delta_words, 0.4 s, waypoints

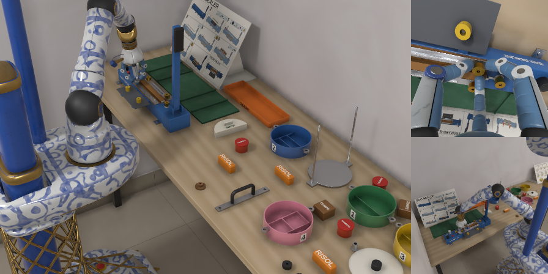R -281 1172 2055, 9 100 5, -24 -2 97, 23, tips 0 -19 146, 17 10 146, -17 10 147. Base. Camera 1245, 0 58 82, 100 0 0

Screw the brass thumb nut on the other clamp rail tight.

R right 0 tipnear 5 ccw 49 tipright 2 close 1t500500500i500500500m500500500 B500500500
